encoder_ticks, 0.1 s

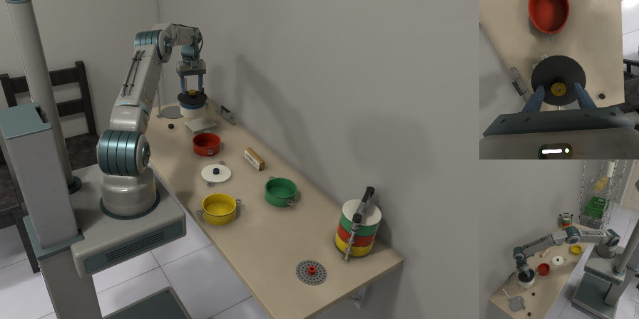R joints -53 61 -14 49 13 72 146, 527 509 186, 0 -1 -100, -97 24 0, 60. Torso joints 583. Base. Camera -207 -902 957, 47 67 -58, 83 -55 4
1443,2741,1886,2604,2193,2865,3708,60,583,0,0,2048

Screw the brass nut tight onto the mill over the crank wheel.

1441,2715,1884,2613,2191,2882,3709,60,583,0,0,2048
